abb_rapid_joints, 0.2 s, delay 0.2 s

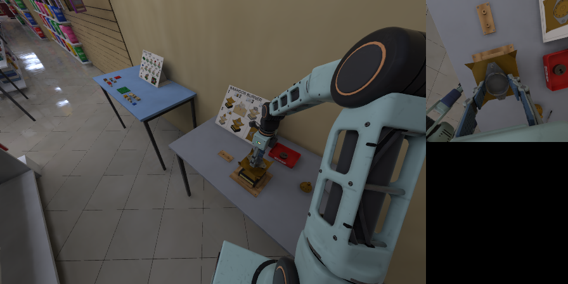R joints -2 33 14 105 -11 44 136, 498 109 160, -1 0 -100, 91 -41 -1, 59. Torso joints 412. Base. Camera -4 162 750, 66 23 -72, 34 -94 0
MoveAbsJ [-1.7,32.8,14.5,105.4,-11.2,43.7,136.2], vmax, fine, tool0;
g_MoveTo 58.6;
Set_torso [412.0];
Set_base [0.0,0.0,0.0];

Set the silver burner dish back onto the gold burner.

MoveAbsJ [-2.0,33.4,14.1,105.4,-11.3,43.0,136.7], vmax, fine, tool0;
g_MoveTo 53.0;
Set_base [-0.1,0.0,0.0];
